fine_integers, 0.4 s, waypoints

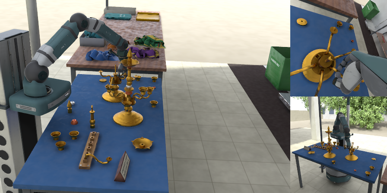R 289 540 149, -21 -40 -89, 40 80 -45, 0, tips 17 36 106, 19 54 108, 7 45 63. Base. Camera 1007 -1254 931, -26 87 -42, 95 31 4
28876,53968,14916,-6855,-28675,6827,0,1711,3613,10576,1882,5353,10815,674,4490,6302,0,0,0

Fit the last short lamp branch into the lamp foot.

29016,53906,14935,-6835,-28661,6820,142,1682,3292,10590,1776,5667,10751,674,4496,6301,3,1,-2
